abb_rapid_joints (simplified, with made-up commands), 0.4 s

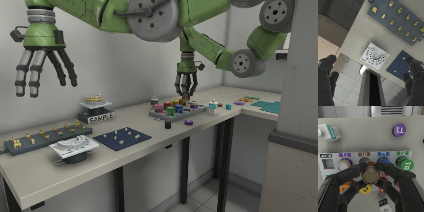R joints 7 -13 34 96 113 157 16, 422 -236 106, 0 1 -100, 0 100 1, 12, tips 19 -14 146, 18 14 146, -18 13 146, -18 -14 146. L joints 26 -34 90 59 115 154 -150, 402 352 208, 0 0 -100, 52 -85 0, 126, tips 18 74 147, 18 -74 147, -18 -74 147, -18 74 147. Torso joints 831. Base. Camera -185 546 304, 68 -68 -26, -71 -71 1
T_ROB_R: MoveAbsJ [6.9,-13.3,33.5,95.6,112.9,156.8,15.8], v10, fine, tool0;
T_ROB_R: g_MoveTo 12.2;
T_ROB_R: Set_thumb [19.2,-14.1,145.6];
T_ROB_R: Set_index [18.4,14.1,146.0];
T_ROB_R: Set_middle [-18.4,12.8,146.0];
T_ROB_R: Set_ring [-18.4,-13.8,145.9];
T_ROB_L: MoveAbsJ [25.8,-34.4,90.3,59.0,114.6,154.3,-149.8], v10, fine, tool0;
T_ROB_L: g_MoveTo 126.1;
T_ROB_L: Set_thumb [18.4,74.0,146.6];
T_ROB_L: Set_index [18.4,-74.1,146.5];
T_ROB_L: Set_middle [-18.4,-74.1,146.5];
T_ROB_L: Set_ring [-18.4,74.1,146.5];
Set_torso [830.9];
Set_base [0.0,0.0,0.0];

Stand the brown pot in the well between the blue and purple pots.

T_ROB_R: MoveAbsJ [9.5,-7.7,21.7,96.7,123.4,143.5,24.1], v150, fine, tool0;
T_ROB_R: g_MoveTo 0.2;
T_ROB_R: Set_thumb [18.2,-2.4,140.8];
T_ROB_R: Set_index [18.4,-4.6,138.1];
T_ROB_R: Set_middle [-18.4,-5.0,138.0];
T_ROB_R: Set_ring [-18.4,4.9,137.2];
T_ROB_L: MoveAbsJ [25.8,-34.5,90.4,59.1,114.6,154.3,-149.8], v10, fine, tool0;
Set_base [0.1,-0.1,0.0];
